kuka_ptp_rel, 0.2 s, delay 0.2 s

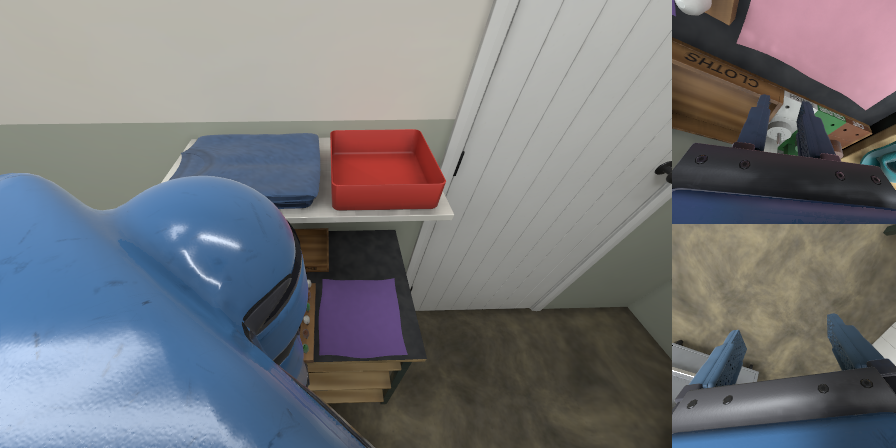R joints 23 19 84 0 -103 -23, 516 -396 23, 0 0 -100, 0 100 0, 94. L joints 64 1 119 -2 -102 5, 247 582 92, 10 28 -95, -94 34 0, 33. Torso joints 619. Head 52 46. Camera 80 63 806, 43 55 -72, 78 -62 0

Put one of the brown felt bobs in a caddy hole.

L: PTP_REL {A1 -1.43, A2 0.17, A3 -0.07, A4 -0.19, A5 -0.12, A6 0.37}
